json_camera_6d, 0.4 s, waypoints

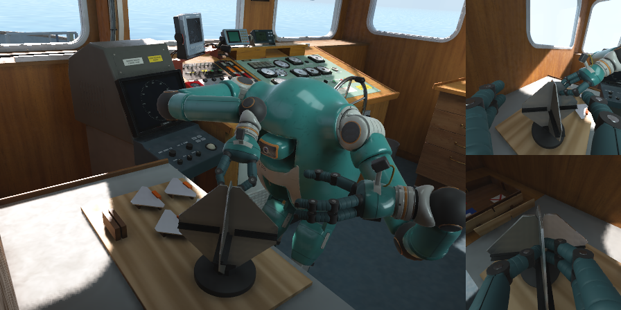R -5 86 792, -24 86 -45, -97 -20 14, 0, tips 0 -9 144, 12 6 146, -12 5 146. L 140 66 649, -96 -10 27, 29 -40 87, 117, tips 0 68 146, 12 -66 147, -12 -66 147. Base. Camera 625, 5 -91 -41
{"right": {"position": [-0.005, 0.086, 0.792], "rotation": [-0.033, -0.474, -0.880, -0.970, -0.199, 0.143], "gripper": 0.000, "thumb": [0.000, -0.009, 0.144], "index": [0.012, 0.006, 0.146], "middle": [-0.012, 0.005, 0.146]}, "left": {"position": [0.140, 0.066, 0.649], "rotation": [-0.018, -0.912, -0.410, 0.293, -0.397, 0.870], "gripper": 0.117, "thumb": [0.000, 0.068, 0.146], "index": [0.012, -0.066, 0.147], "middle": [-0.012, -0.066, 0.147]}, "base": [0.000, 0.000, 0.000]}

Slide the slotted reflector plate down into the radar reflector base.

{"right": {"position": [-0.002, 0.071, 0.801], "rotation": [-0.034, -0.468, -0.883, -0.969, -0.199, 0.143], "gripper": 0.011, "thumb": [0.000, -0.020, 0.145], "index": [0.012, 0.017, 0.146], "middle": [-0.012, 0.017, 0.146]}, "left": {"position": [0.135, 0.063, 0.666], "rotation": [-0.045, -0.923, -0.381, 0.304, -0.376, 0.875], "gripper": 0.090, "thumb": [0.000, 0.056, 0.146], "index": [0.012, -0.049, 0.147], "middle": [-0.012, -0.049, 0.147]}, "base": [0.000, 0.000, 0.000]}
